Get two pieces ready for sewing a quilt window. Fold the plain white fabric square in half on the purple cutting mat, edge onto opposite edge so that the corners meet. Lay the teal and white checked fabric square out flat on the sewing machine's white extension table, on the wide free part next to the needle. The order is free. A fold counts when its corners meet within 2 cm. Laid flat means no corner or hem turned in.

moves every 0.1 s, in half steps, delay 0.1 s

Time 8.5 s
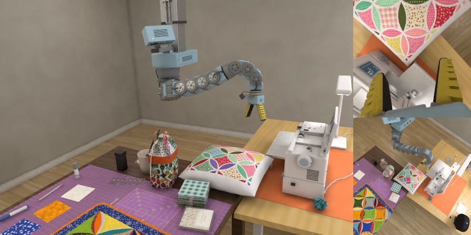C518 R604625606497599490453507588092e552569629

hold
R500498500
R500492500e500492500
R500482500e500482500
R501474498e500472500
R500468500e500466500
R500460500e500460500
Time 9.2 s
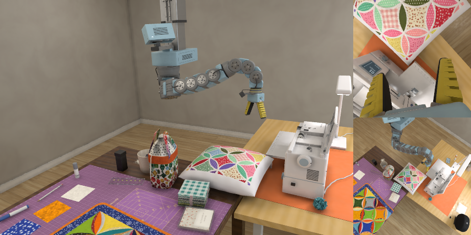C518 R604621606497599490453507588092e552563629

R500454500e500454500
R500448500e500450500
R500444500e501450498
R500448500e501452498
R500456500e500456500
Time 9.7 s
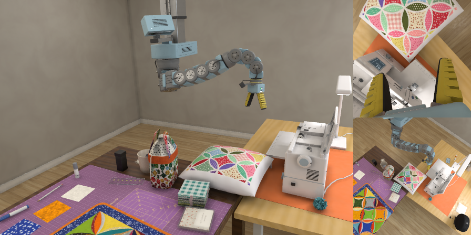C518 R604606606497599490453507588092e552549629

R500466500e500464500
R500468500e503466499
R500462500e503462499
R500458500e500458500
R500456500e500456500
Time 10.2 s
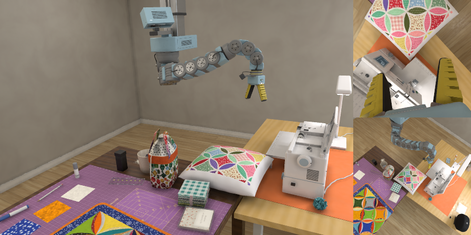C518 R604596606497599490453507588092e552539629

R500456500e500454500
R501456498e503454499
R500456500e500456500
R500456500e500456500
R500460500e500460500
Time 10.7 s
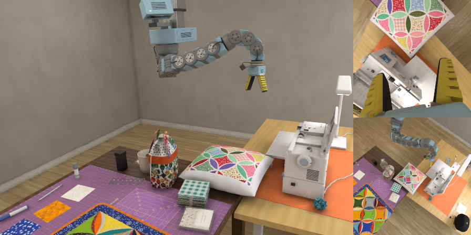C518 R604583606497599490453507588092e552526629

R500464500e503464499
R499462502e500462500
R500456500e500456500
R501454498e498454499
R500456500e500456500
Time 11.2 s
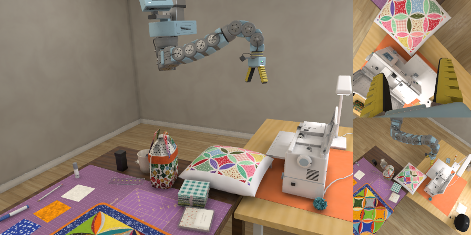C518 R604572606497599490453507588092e552515629

R500460500e500460500
R500464500e500464500
R500466500e500466500
R500468500e500468500
R500476500e503476499
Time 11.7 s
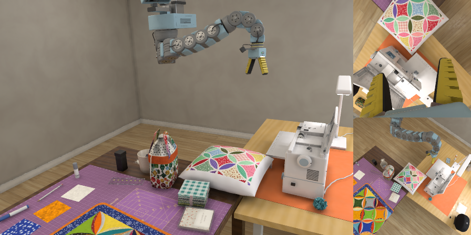C518 R604561606497599490453507588092e552504629

R500474500e500474500
R502472501e497466501
R500474500e497470501
R499484502
R498494499
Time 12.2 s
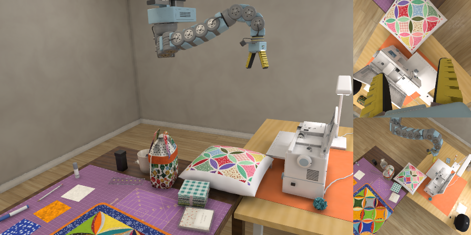C518 R604554606497599490453507588092e552498629

hold
hold
hold
hold
B505500500
B514500500
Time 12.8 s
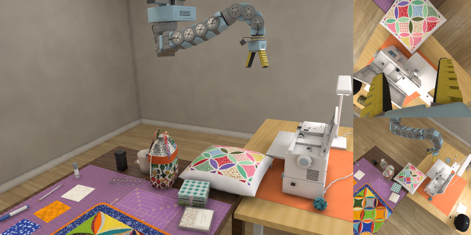C518 R604554606497599490453507588092e552498629

B526500500
B537500500
B546500500
R500498500 B553500500
B559500501
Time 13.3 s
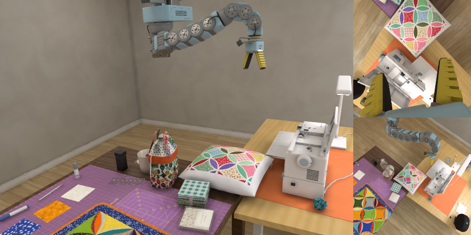C518 R594554590497599490453507588092e541498610

B563500501
B564500500
B562500500
R500500500 B559500500
B554500500
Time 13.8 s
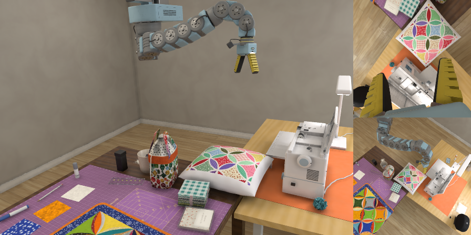C518 R576554560497599490453507588092e523498580

B546500500
B537500501
B527500501
B516500500
hold
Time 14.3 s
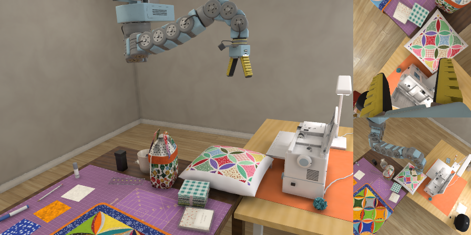C518 R565554542497599490453507588092e514498564

hold
R493504475503500495500 B500500500
R483510445507502488500
R469518409508502482500
R460528388509502475500
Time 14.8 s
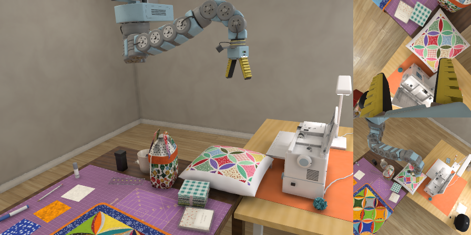C518 R563555533503600493454507588092e508501556

R448536372508504474500
R443542374505504475500
R435548379501506478500
R431554381496506479500
R425558384492506482500
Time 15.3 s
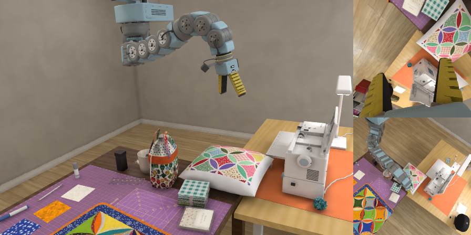C518 R548566499524597499459511591092e489513536

R421564391491508483500
R415566397489508487500
R413568401485508489500
R410572408482508492500
R404576414480508495500
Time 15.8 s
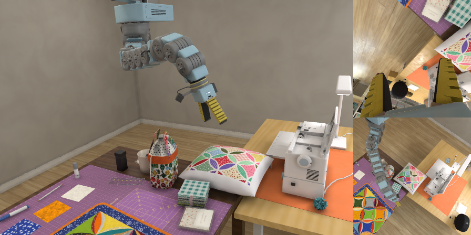C518 R526584469536593488467524591092e471527525

R398576420479508497500
R397576426478508499495
R392582435476508502500
R388584442474510506489
R386582450472510509500
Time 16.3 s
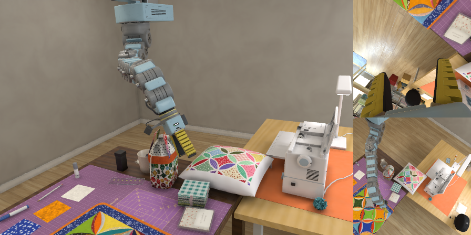C518 R497605449535588468473542587084e454544523

R384584458471508511493
R382580466469508515500
R379582475470508517493
R382576486470508520500e473612549
R381572495471508523492e480612555
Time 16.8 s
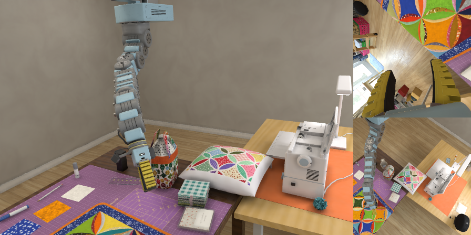C518 R464627438521580444473560575068e442569532

R382574510472506526500e481610563
R374572516472508530492
R374570532472506533500
R374566544475506536492
R375564558478506538500
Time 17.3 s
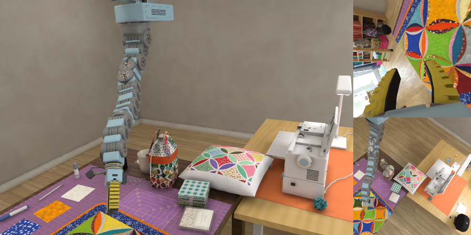C518 R430646442499567425459568561051e435596549

R385556566480506539491
R388556581485504542500
R393548592488504542492
R399544602493504542500
R409544609496502539493
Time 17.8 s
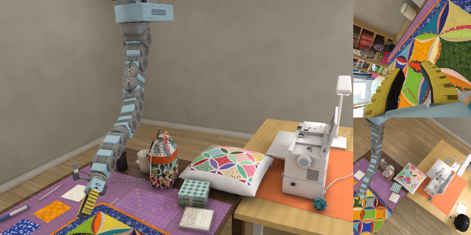C518 R399661463474550418437556554032e429617573

R416538616500500537500
R422534623504500537500
R429536630509500533500
R435532631509498528500
R442536635511496525500
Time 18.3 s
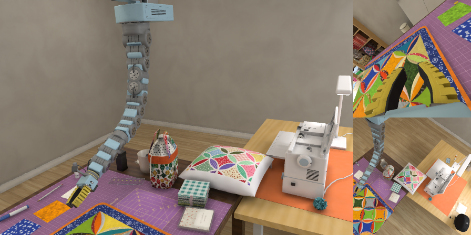C518 R377671496460542419422530555027e421629603

R450536637513494521500
R456534636515494518500
R460538640517492514500
R467538640517490510500
R470538635517488507500
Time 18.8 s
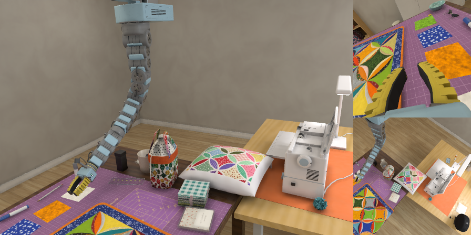C518 R363680534458547422415508551027e409628637

R474536623516486504500
R479534610516488500500
R486524582511490497500
R494518556507492499500
R497510530504496500500
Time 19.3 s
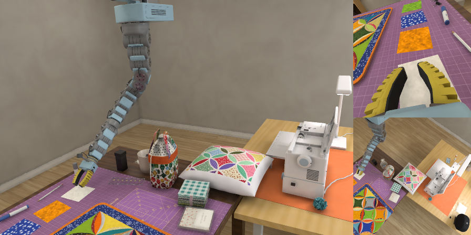C518 R357689563465556425409500542027e399620656

hold
hold
hold
R500502500
R498504499
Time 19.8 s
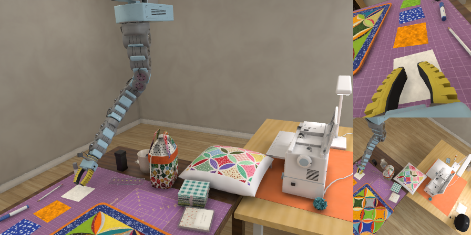C518 R357690565466557425409500541027e398620657

R497508496
R497510496
R497510496
R497510498
R496510495
